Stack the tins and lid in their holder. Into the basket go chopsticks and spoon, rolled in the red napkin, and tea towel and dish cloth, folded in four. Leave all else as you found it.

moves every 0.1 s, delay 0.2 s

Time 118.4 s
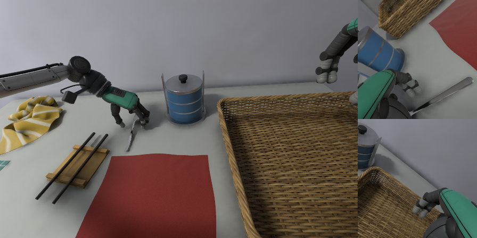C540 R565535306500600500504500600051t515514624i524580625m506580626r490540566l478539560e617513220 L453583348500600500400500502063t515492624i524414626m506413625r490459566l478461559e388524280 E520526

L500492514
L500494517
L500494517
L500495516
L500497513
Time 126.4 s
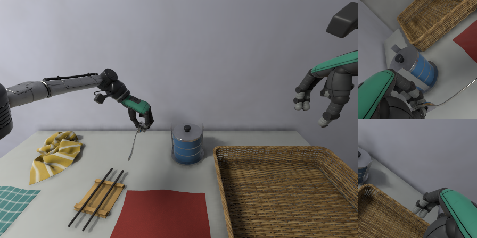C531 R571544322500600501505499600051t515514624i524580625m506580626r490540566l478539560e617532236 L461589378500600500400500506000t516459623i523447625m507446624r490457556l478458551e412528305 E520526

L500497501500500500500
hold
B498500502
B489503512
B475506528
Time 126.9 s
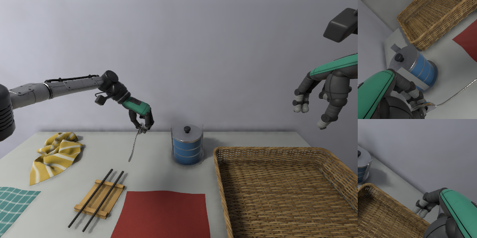C531 R571543321500600500505500600051t515514624i524580625m506580626r490540566l478539560e617531236 L461589378500600500400500506000t516459623i523447625m507446624r490457556l478458551e412528304 E520526

B461509544
B451510555
B446511561
B446511561
B451510555
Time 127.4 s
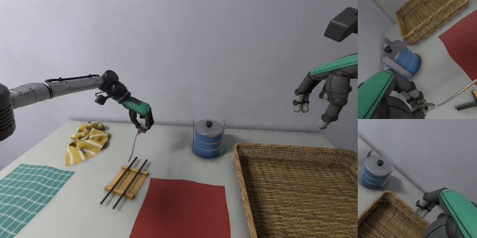C531 R571543321500600500505500600051t515514624i524580625m506580626r490540566l478539560e615531236 L461589377500600500400500506000t516459623i523447625m507446624r490457556l478458551e409528300 E520526

Lt502488496i498508497m499505499 B462508543
B476505528
hold
L504501504
hold
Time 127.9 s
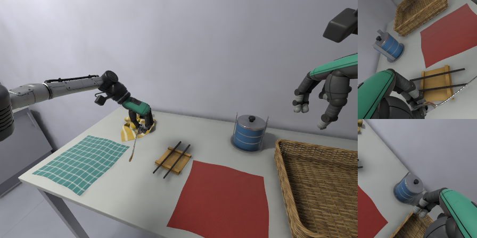C531 R571543321500600500505500600051t515514624i524580625m506580626r490540566l478539560e618531238 L461589378501600501400501506000t516459623i523447625m506447625r490457556l478458551e413528306 E520526

hold
hold
hold
hold
hold
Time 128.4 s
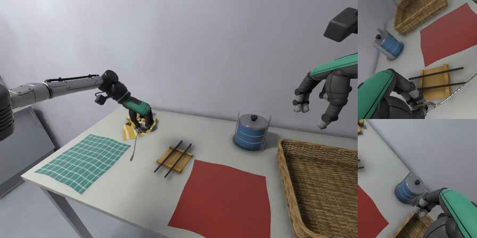C531 R571543321500600500505500600051t515514624i524580625m506580626r490540566l478539560e617531236 L461589378500600500400500506000t516459623i523447625m506447625r490457556l478458551e412528305 E520526

hold
hold
E496505
E480524
E457551
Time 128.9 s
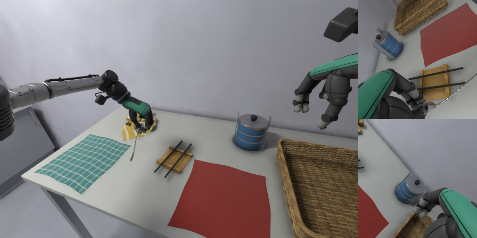C531 R571543321500600500505500600051t515514624i524580625m506580626r490540566l478539560e617531236 L461589377500600500400500506000t516459623i523447625m506447625r490457556l478458551e412528305 E520526

E439572
E437574
E455553
hold
hold
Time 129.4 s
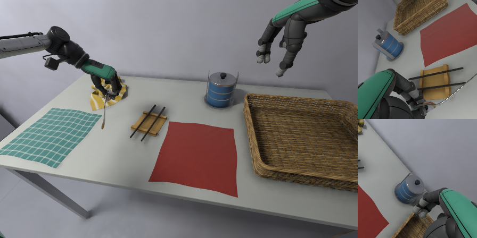C548 R546536338500600500481500598051t515514624i524580625m506580626r490540566l478539560e611524267 L426582367500600500402500482000t516459623i523447625m506447625r490457556l478458551e396521285 E506542

hold
hold
hold
hold
R507504498 L499498494500498500500
R514509497 L499495488500496500500
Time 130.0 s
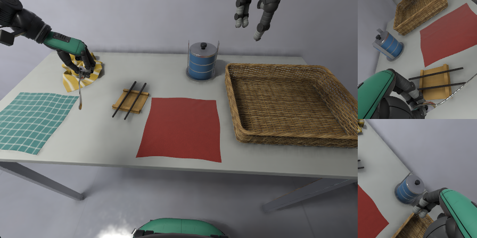C552 R540535342500600500476500597051t515514624i524580625m506580626r490540566l478539560e608523274 L419581364500600500403500477000t516459623i523447625m506447625r490457556l478458551e393519280 E503546

R522514495 L498492482500494500500
R528517494500501500500 L498490477500492500500e481490472
R531519494 L497490474500491500500e480491468
R532520494500501500500 L497490473500491500500t501489495m500505497e480497465
R533521494 L497491472499491499500
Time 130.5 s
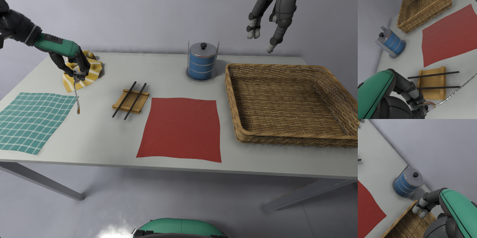C552 R552543340500600500477500597051t515514624i524580625m506580626r490540566l478539560e616527264 L417577354499600501406500466000t516459623i523447625m506447625r490457556l478458551e384516268 E503546

R532520494500501500500 L498490473499491499500
R533520494 L498490473500491500500
R532521494500501500500 L498490473500491500500
R529518495 L498491476499492500500
R524515496 L498493481499493500500
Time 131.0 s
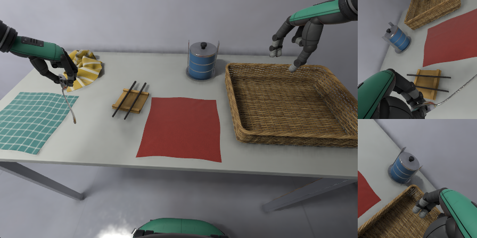C552 R569554336500600500479500598051t515514624i524580625m506580626r490540566l478539560e624530248 L416572340500600501413500450000t516459623i523447625m506447624r490457556l478458551e374521249 E503546

R518512497 L498495486499495500500
R513509498500501500500 L498496490499497500500
R507504499 L499497495500498500500
L500499498
hold
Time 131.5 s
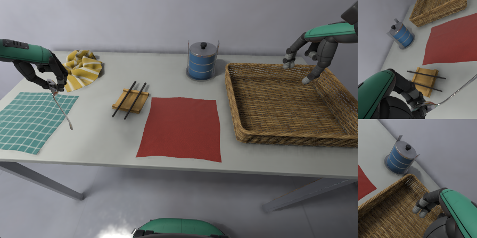C552 R578559335500600500480500598051t515514624i524580625m506580626r490540566l478539560e626531241 L415569333500600500418500443000t516459623i523447625m506447624r490457556l478458551e372529241 E503546

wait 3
L500500499
L499501499
L498501499500498500500
L498502499500497500500
L498503498500496500500
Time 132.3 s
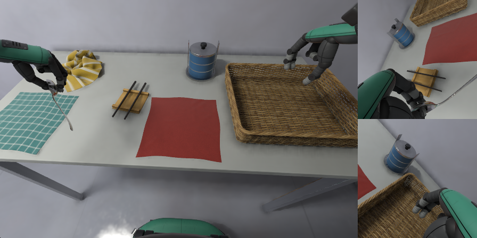C552 R578559335500600500480500598051t515514624i524580625m506580626r490540566l478539560e626531241 L415570332500600500418500442000t516459623i523447625m506447624r490457556l478458551e372529241 E503546

L497504498500495500500
L497504498500494500500
Re499500500 L497506497500494500500e500514494
L497507497500493500500e501519493
L499508498500492500500e502524495
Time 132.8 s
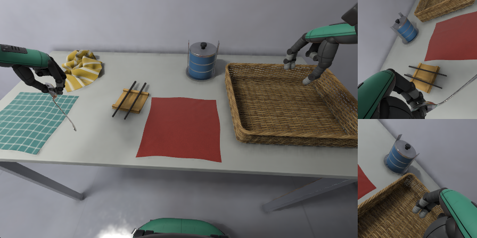C552 R578559335500600500480500598051t515514624i524580625m506580626r490540566l478539560e626531241 L413572331500600500424500435000t516459623i523447625m506447624r490457556l478458551e372534238 E503546

L501509498500491500500e503525495
L504513498500489500500e505531496
L511514501500487500500e505526497
L516513503500488500500e500502498
L519511504500490500500e497484503
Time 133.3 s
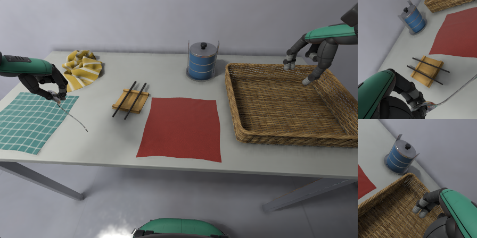C552 R578560335500600500480500598051t515514624i524580625m506580626r490540566l478539560e626530241 L414578331500600500436500423000t516459623i523447625m506447624r490457556l478458551e374548235 E503546

L519509504500493500500t500489496m500504498e498490505
L518505504501494500500
L515503504501495500500e498479508
L510502502500497500500e498487504
L507501502e501506504
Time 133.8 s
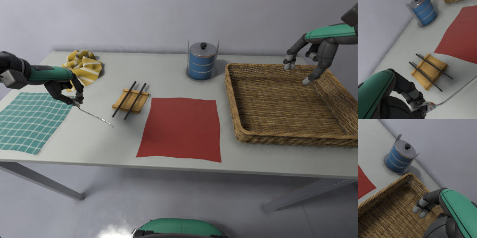C552 R578560335500600500480500598051t515514624i524580625m506580626r490540566l478539560e626530241 L424583333500600500449500414000t516460623i523447625m507447624r490457556l478458551e372540238 E503546

L509500503
L509500503501499500500e498476505
L505500501501498500500e499480503
L507501501500498500500e501505504
L513501503500498499500e504523509
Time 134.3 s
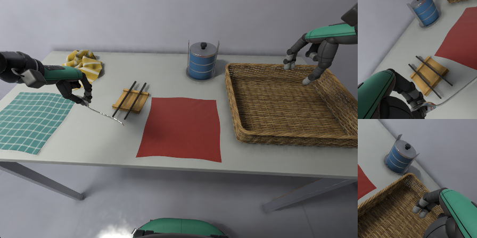C552 R578560335500600500480500598051t515514624i524580625m506580626r490540566l478539560e626530241 L428584334500600500452500412000t516460623i523447625m507447624r490457556l478458551e372534241 E503546

L518499506500497499500e506524514
L521500506500497500500e507520517
L525499506500497500500e508516520
L527497506500497500500e509513522
L527495507501497500500e509508522
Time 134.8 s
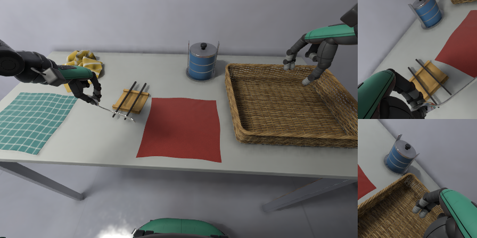C552 R578560335500600500480500598051t515514624i524580625m506580626r490540566l478539560e627531241 L436584336500600500456500410000t516460623i523447625m507447624r490457556l478458551e375545248 E503546

L527495506501497500500e510505523
L527494506500497500500e510502524
L526494506500497500500e510499524
L525493505500497500500e510496522
L523492505500497500500e509494520
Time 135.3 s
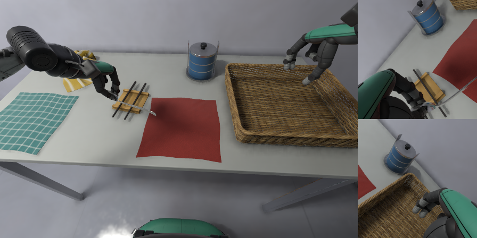C552 R578560335500600500480500598051t515514624i524580625m506580626r490540566l478539560e626531241 L451582340500600500461500408000t516460623i523447625m507447624r490457556l478458551e381547261 E503546

L520492504e508491518
L518493503500498500500e507491516
L516492503501498499500e507491514
L514493503501498499500e508491513
L512494502500498500500e506491511
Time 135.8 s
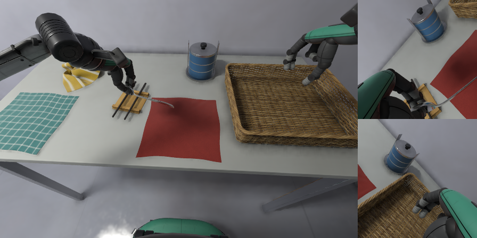C552 R578560335500600500480500598051t515514624i524580625m506580626r490540566l478539560e626531241 L462578342500600500466500406000t516460623i523447625m507447624r490457556l478458551e385543270 E503546

L510494502e506490510
L508495502500499500500e505492508
L506496502e503494505
L504497501e503496504
L502498500500499500500e501497502
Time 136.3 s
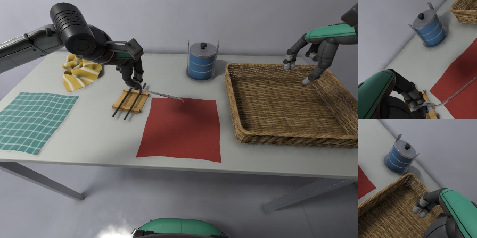C552 R578560335500600500480500598051t515514624i524580625m506580626r490540566l478539560e626530241 L467575343500600500468500405000t516460623i523447625m507447624r490457556l478458551e388539275 E503546

hold
hold
hold
L504503501498499500500
L508508503496497500500
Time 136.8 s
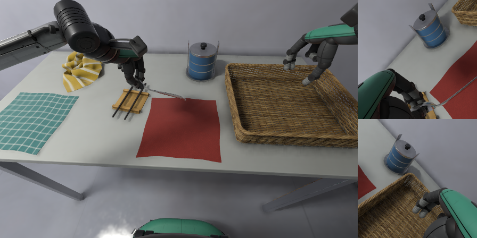C552 R578560335500600500480500598051t515514624i524580625m506580626r490540566l478539560e626531241 L468575343500600500469500405000t516460623i523447625m507447624r490457556l478458551e388538276 E503546

L512513505494495501500
L514516506493494502500
L515518507492493502500
L515519507492493502500
L515520506491493501500
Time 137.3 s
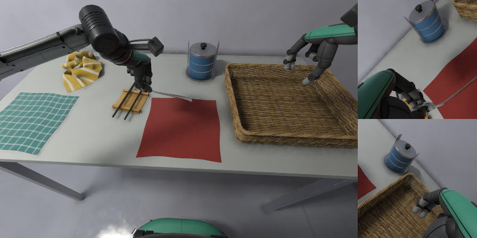C552 R578560335500600500480500598051t515514624i524580625m506580626r490540566l478539560e626530241 L474582346498599489478488403000t516460623i523447625m507447624r490457556l478458551e396541284 E503546

L515520506491492501500
L515520506492492502500
L514520506492493502500
L513520505491494501500e522504512
L511520505490495501500e521503510
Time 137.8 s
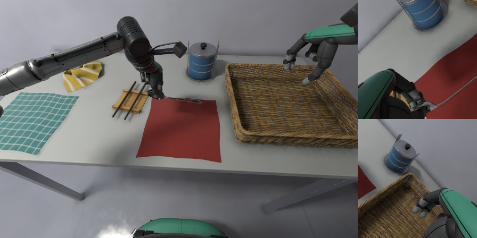C552 R578560335500600500480500598051t515514624i524580625m506580626r490540566l478539560e626530241 L482593348498596472492472404000t516460623i523447625m507447624r490457556l478458551e409545292 E503546

L510521505490496501500
L510521504490497500500
L510522503490497500500
L508522503490497500500
L505522502493498500500
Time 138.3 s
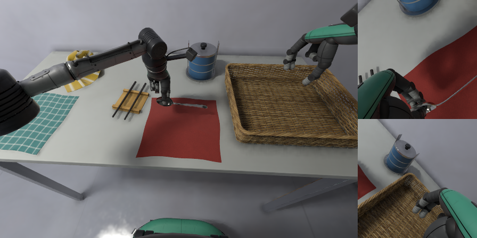C552 R578560335500600500480500598051t515514624i524580625m506580626r490540566l478539560e626531241 L488604350500589454499454411000t516460623i523447625m507447624r490457556l478458551e421548297 E503546

L502521502496498500500t502488496m499504498
L500518500
L499512500
L499506500
hold
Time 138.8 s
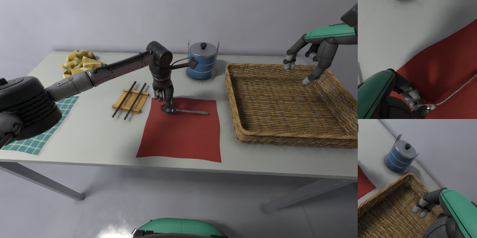C552 R578560335500600500480500598051t515514624i524580625m506580626r490540566l478539560e626530241 L490614351501585447501447415000t516459623i523447625m506447624r490457556l478458551e427552297 E503546

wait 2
Lt501492497i499507498m500503499
L500499500t500497499i500502499m500501499
L500498500t500501500i500499500m500499500
L500497500t500501500m500499500
Lt500502500i499498500m500498500
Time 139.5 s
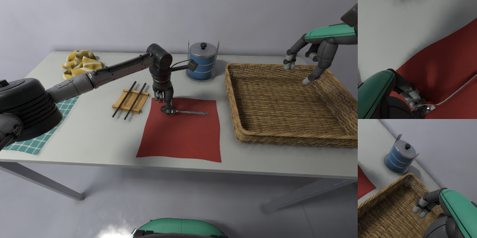C552 R578560335500600500480500598051t515514624i524580625m506580626r490540566l478539560e626530241 L490615351501585447501447415000t516460623i523446625m506446624r490457556l478458551e427553297 E503546

L500498499t500502500i500498500m500498500
L500498499t500506500i500492500m500494500r500501501l500501501
L500498500t499513501i500487500m500488501r500501502
Lt499514501i500486500m500486501r500502506l501502505
L500499500i501491500r500501505l501501504
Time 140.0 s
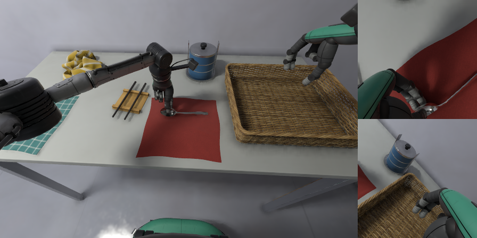C552 R578560335500600500480500598051t515514624i524580625m506580626r490540566l478539560e626530241 L490614351501585447501447415009t516465623i523440625m506441624r490458556l478459551e427552297 E503546

hold
Lt500502500r500500502l500500502
L500499500501501500500r500500502
L499491501503502500500i500498500l500500502
L499482502505503500500i500499500r500500502
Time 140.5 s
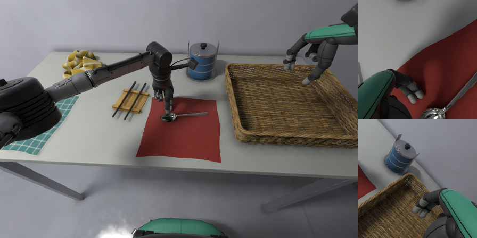C552 R578560335500600500480500598051t515514624i524580625m506580626r490540566l478539560e626531241 L490613351501585447501447415033t515477624i524429625m506429625r490459562l478461556e427552297 E503546

L499476503508506499500r500500502l500500502
L497475504509508499500e485487499
L494481504508511498500r500500502
L492488504506514498500r500501501l501500501
L491493503504515497500
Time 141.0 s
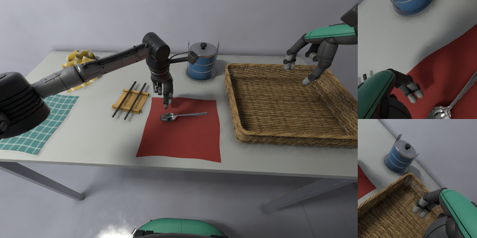C552 R578560335500600500480500598051t515514624i524580625m506580626r490540566l478539560e626530241 L488603353497591458492458410034t515478624i524428625m506429625r490459565l478461559e420547296 E503546

L491494503504515497500
L490494503504515497500
L489494504504515497500
L489495503504515497500
L489495503504515497500
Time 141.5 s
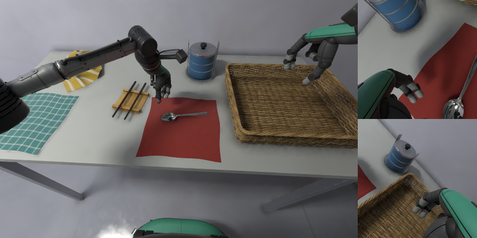C552 R578560335500600500480500598051t515514624i524580625m506580626r490540566l478539560e626530241 L483600355492594468465467412034t515478624i524428625m506429625r490460566l479461559e413547293 E503546

L488494504504515497500
L488495504504515497500
L487496503504515497500
L488496503504515497500
L488496503504515497500
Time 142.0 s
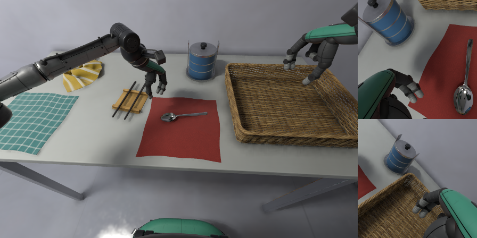C552 R578560335500600500480500598051t515514624i524580625m506580626r490540566l478539560e626530241 L477597357489597479440476424034t515478624i524428625m506429625r490460566l479461559e406547290 E503546

L487496503505515497500
L487497503505515497500
L488498503504515497500
L489497504504515497500
L489498504503515497500e496498497
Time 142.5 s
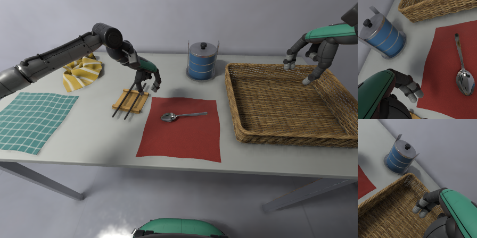C552 R578560335500600500480500598051t515514624i524580625m506580626r490540566l478539560e626530241 L470595360490599490420486442034t515478624i524428625m506429625r490460566l479461559e402548286 E503546

L489501503502515497500
L490503504501515498500
L490506504500516498500
L491507504500516498500
L491508504500516498500
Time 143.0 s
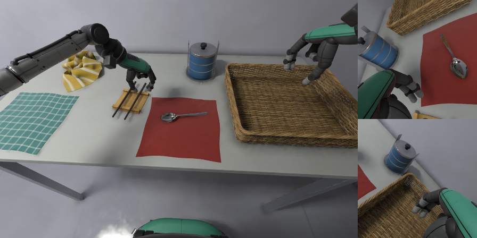C552 R578560335500600500480500598051t515514624i524580625m506580626r490540566l478539560e626531241 L465596362493600497406493466034t515478624i524428625m506429625r490460566l479461559e402549287 E503546

L491509504500516498500
L491510504500516498500
L490510504500515499500
L490510505500515499500
L491510505500516498500
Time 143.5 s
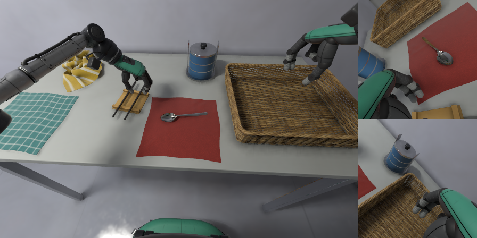C552 R578560335500600500480500598051t515514624i524580625m506580626r490540566l478539560e626530241 L460601364497600499400497495034t515478624i524428625m506429625r490460566l479461559e409551290 E503546

L493509503500514498500
L494508502500512499500
L495506502500509500500
L496504502500506500500
L498502501500503500500
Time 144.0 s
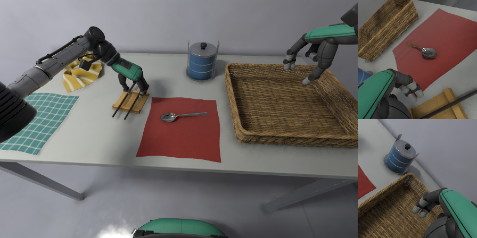C552 R578560335500600500480500598051t515514624i524580625m506580626r490540566l478539560e626530241 L456606367500600500402500521034t515478624i524428625m506429625r490460566l479461559e419550295 E503546

hold
hold
L500502500t500498500i500503500m500503500
L500505501i500501500m500502500
L501509501t501492499i500504500m500504499r500499498l500500499
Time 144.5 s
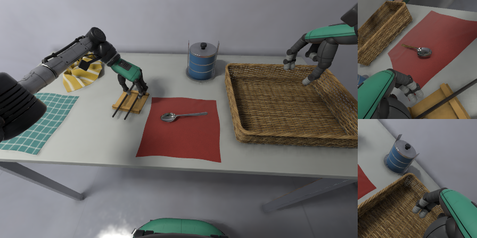C552 R578560335500600500480500598051t515514624i524580625m506580626r490540566l478539560e626530241 L455607367500600500403500524034t515478624i524428625m506429625r490460566l479461559e421550296 E503546

L501511501t500499500i500501500m500501500r499500500l500501500
L501512501t500494499i500504499m500504499r500500499l500500499
L502512502t499502501i500501500m500499500r500500501l500500501
L501509502i500500501
L500505501i500499501
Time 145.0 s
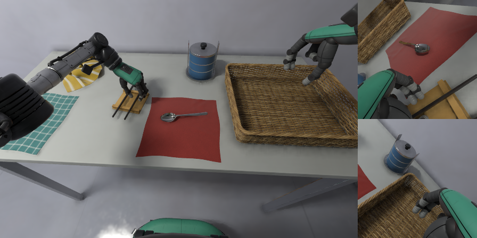C552 R578560335500600500480500598051t515514624i524580625m506580626r490540566l478539560e626530241 L456612368500600500403500524024t515472624i524432625m506433625r490460565l479461559e425551297 E503546

hold
Lt500501500
L500500500
hold
hold
Lt500496500i500505500m500502501
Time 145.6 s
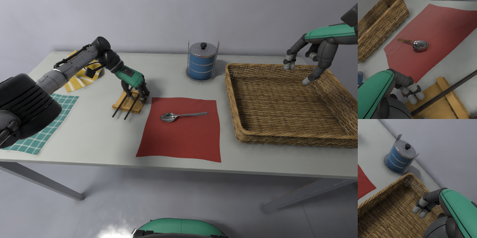C552 R578560335500600500480500598051t515514624i524580625m506580626r490540566l478539560e626531241 L456615368500600500403500524028t515475625i524432626m506431625r490460566l479461560e427551297 E503546

Lt500494500i500507500m500504501
Li500507500m500505500
Lt500495500i500507500m500506500
Lt500495500i500507500m500506500
Lt500495500i500507500m500506500
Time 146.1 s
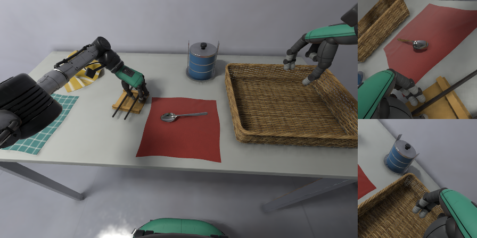C552 R578560335500600500480500598051t515514624i524580625m506580626r490540566l478539560e626530241 L456615368500600500403500524016t515469625i524440626m506436626r490460566l479461560e427551297 E503546

Lt500495499i500507499m500506499
Lt500495499i500506499m500506499
Lt500499500i500502499m500505500
Lt501497499i499502499m500501499
Lt501492497i498504498m500501498r500500498l500500498
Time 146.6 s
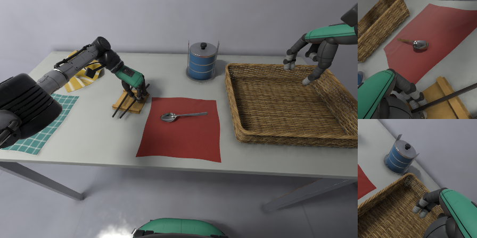C552 R578560335500600500480500598051t515514624i524580625m506580626r490540566l478539560e626530241 L456615368500600500403500524004t515465625i524448626m506445626r490460566l479461560e427551297 E503546

Lt502487496i498506498m500502498r500500497
Lm500504498l501500497
Lt501494498r500500497
Lt500504502i500500501m500499502r500500503l500500502
Lt500501502m500502502
